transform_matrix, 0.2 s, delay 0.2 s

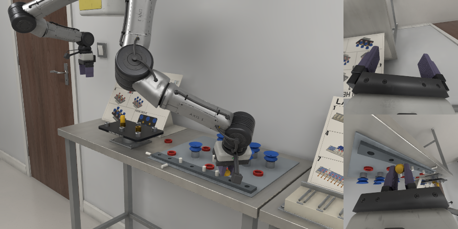R 142 -524 68, 18 47 -86, -94 35 0, 18. L 24 475 231, 0 0 -100, 0 100 0, 94. Base. Camera -477 -1253 489, 49 83 -26, 86 -50 1
right matrix: -0.299 -0.938 0.176 0.142 -0.811 0.347 0.472 -0.524 -0.503 -0.002 -0.864 0.068; gripper: 0.018
left matrix: -1.000 0.000 -0.001 0.024 0.000 1.000 0.000 0.475 0.001 0.000 -1.000 0.231; gripper: 0.094
base: 0.000 0.000 0.000

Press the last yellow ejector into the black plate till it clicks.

right matrix: 0.150 -0.988 -0.037 0.155 -0.951 -0.155 0.269 -0.522 -0.272 -0.005 -0.962 0.069; gripper: 0.000
